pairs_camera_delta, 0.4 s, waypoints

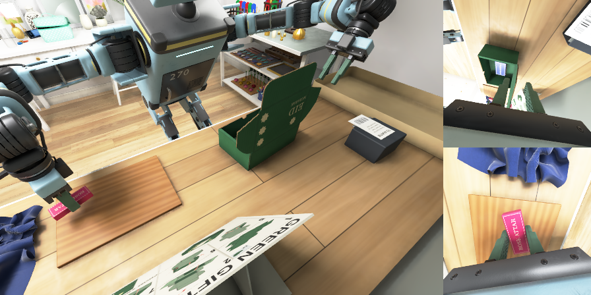R -378 134 502, 3 72 69, -77 -42 47, 34. L 332 -216 626, -42 83 35, 61 55 -57, 32. Base. Camera 503, -2 -72 -69

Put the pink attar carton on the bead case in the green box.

R: position x=+134 y=-73 z=+6 rotation rx=+0.5 ry=+3.7 rz=+3.9 grip=-2 | base forward=+0 left=+0 turn_left=+0.0
